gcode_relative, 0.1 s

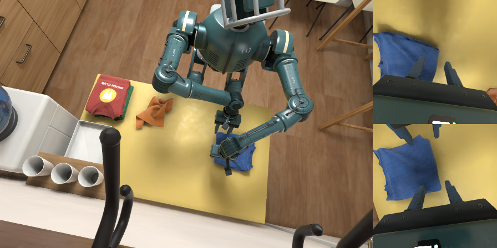R 419 55 843, 38 0 -93, 1 -100 0, 50. L 540 58 842, 0 0 -100, 1 -100 0, 50. Base. Camera 750 -115 1796, -33 -1 -94, -20 98 6

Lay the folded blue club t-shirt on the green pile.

T1 G91 G1 X0.1 Y0.4 Z-4.5
T2 G91 G1 X0.1 Y0.4 Z-4.4
